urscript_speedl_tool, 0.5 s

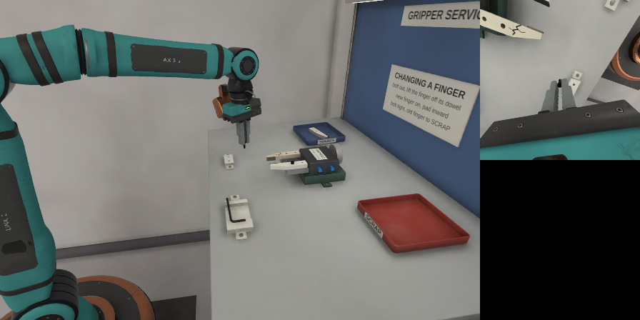R -7 337 756, 1 100 -1, -78 0 -63, 9. Base. Camera 1291, -3 47 88, 100 6 0

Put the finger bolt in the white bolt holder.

speedl(in_tool([-0.056, 0.044, 0.072, 0.02, 0.00, 0.51]), a=5)
rq_move(255)
set_base([0.000, 0.000, 0.000])
